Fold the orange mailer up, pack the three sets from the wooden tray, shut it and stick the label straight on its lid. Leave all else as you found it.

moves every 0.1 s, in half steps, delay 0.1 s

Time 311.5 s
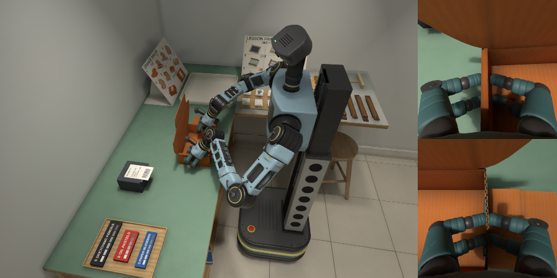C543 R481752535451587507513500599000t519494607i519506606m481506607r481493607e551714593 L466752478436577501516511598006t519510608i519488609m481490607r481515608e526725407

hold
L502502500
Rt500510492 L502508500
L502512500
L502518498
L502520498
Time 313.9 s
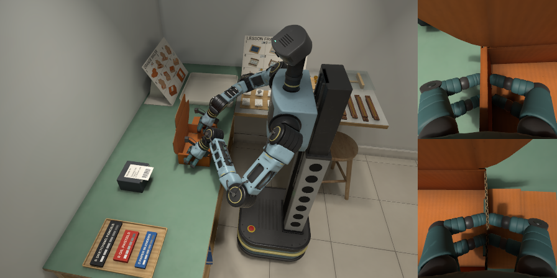C543 R481752535451587506513500599000t519494607i519506607m481506607r481493607e551715593 L466752478438578501516511598006t519509608i519487609m481489608r481515608e526725407

hold
hold
hold
L502506500
L502510500
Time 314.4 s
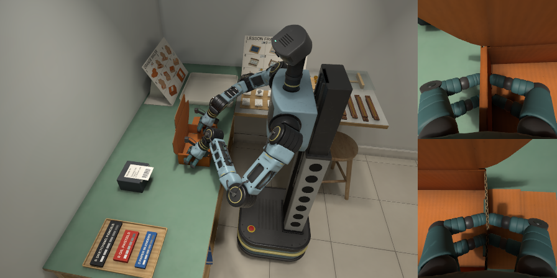C543 R481752535451587507513500599000t519494607i519506607m481506607r481493607e551714593 L466753478438579501516511598006t519509608i519487609m481489608r481515608e526725407

L502516500
L504520497
L502522498
L502524498
hold
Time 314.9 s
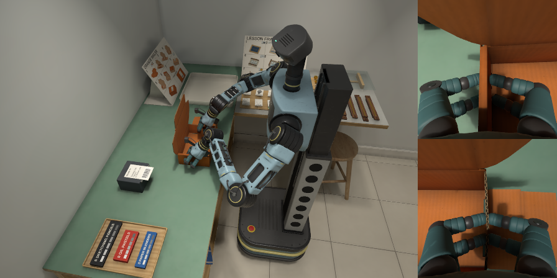C543 R481752535451587507513500599000t519494607i519506607m481506607r481493607e551714593 L466753478439579501516511598006t519509607i519487609m481489608r481515608e526726408

L502524498
L500524498
hold
hold
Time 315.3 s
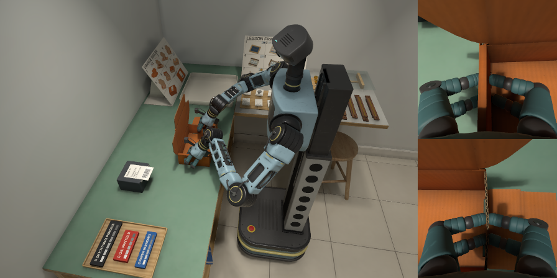C543 R481752535451587507513500599000t519494607i519506607m481506607r481493607e551715593 L466754478441581501516511598006t519509607i519487609m481489608r481515608e526726408

L499524496
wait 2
L497514496
L497506496
L498500498500500512500
L500494498498498512500
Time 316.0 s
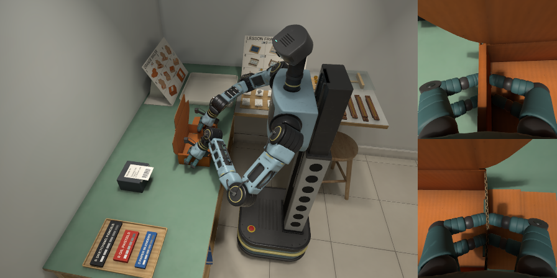C543 R481752535451587506513500599000t519494607i519506607m481506607r481493607e551715593 L466754478441581501516511598006t519509607i519487609m481489608r481515608e526726408

L500490498
L502488500497500510500
L502494500497500508500
L502502500t500499500i500503498m500502499r500499500
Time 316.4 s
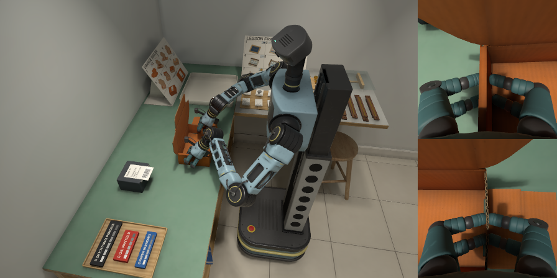C543 R481752535451587506513500599000t519494607i519506607m481506607r481493607e551715593 L466753478439579499515513598006t519509608i519487609m481489608r481515608e526726409

hold
hold
hold
L502504500
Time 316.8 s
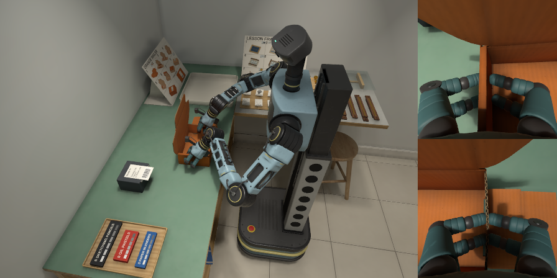C543 R481752535451587507513500599000t519494607i519506607m481506607r481493607e551714593 L466752478438578498515514598006t519509608i519487609m481490608r481514608e526726409

L502508500
Rr500516485 L502514500
L502518500
L502522500
L502524500
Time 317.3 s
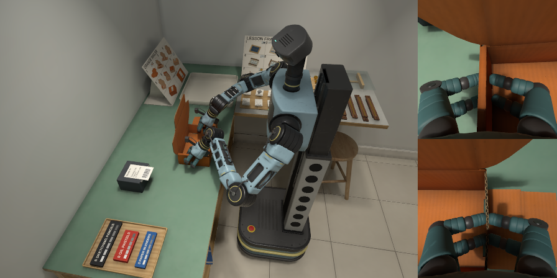C543 R481752535451587507513500599000t519494607i519506607m481506607r481493607e551714593 L466753478438578498515514598006t519509608i519487609m481490608r481514608e526726409

hold
L502524498
hold
L499524496
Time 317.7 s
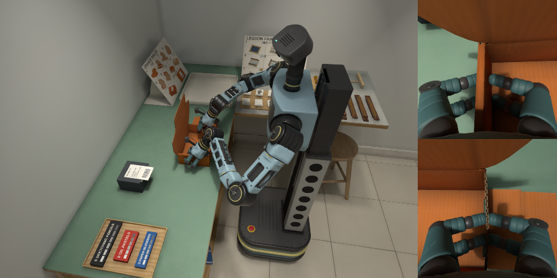C543 R481752535451587506513500599000t519494607i519506607m481506607r481493607e551714593 L466754478439579497514515598006t519509608i519486609m481489608r481514608e526726410

L499524496
L499524496
hold
hold
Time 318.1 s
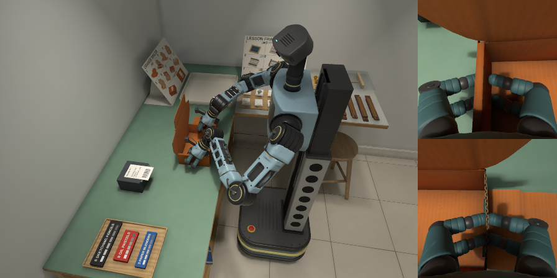C543 R481752535451587507513500599000t519494607i519506607m481506607r481493607e551715593 L467754478440580496514515598007t519509608i519486609m481489608r481514608e526727410

L497522496
hold
L497522496
hold
hold
L497524496
L497526496
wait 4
L497526496
hold
L497520496506504511500
L497508496510504511500
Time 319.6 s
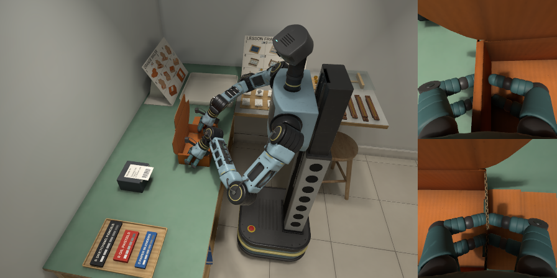C543 R481752535451587507513500599000t519494607i519506607m481506607r481493607e551715593 L467755478440580496514515598007t519509608i519486609m481488608r481514608e526727411

L497496496512504511500
R498498498 L499486496513504508500
R498496498 L499480496
hold
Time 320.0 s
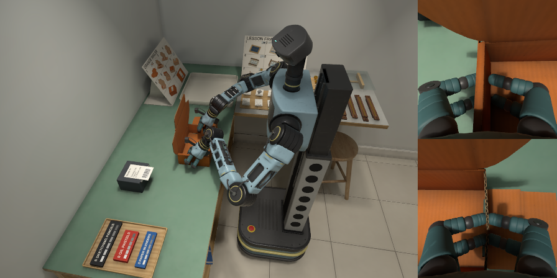C543 R481752535451587507513500599000t519494607i519506607m481506607r481493607e551715593 L466754478440580499514512598007t519509608i519485610m481488610r481514608e527727410

R502496500 L502488498507504507500m500504497
R502498502
hold
Lt500498499
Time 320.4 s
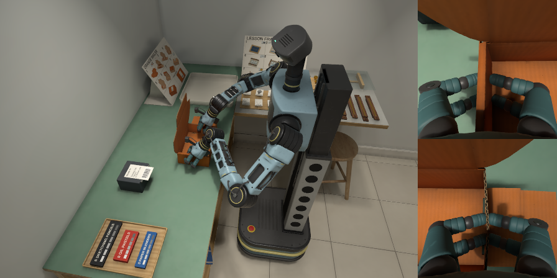C543 R481751535451587507513500599000t519494607i519506607m481506607r481493607e551714593 L466752478438578501514509599008t519510608i519486610m481487610r481514608e527727408

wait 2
L502500500
R500504500 L502504500
L502506500
R500506502t500508495i500487489m500489491r500513489 L502506500
